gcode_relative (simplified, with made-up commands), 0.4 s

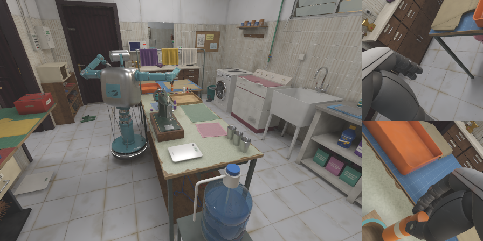R 498 -457 972, 3 1 -100, 65 76 3, 14, tips 18 31 124, 21 58 125, 4 62 125. L 391 411 1095, 0 0 -100, -100 0 0, 96, tips 15 12 123, 21 -106 124, 4 -106 125. Base. Camera -1637 -1167 1576, 86 23 -46, 27 -96 1

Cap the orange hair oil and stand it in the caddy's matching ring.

T1 G91 G1 X19.2 Y-38.4 Z-1.0 A0.3 B0.5 C-15.7 S0.1
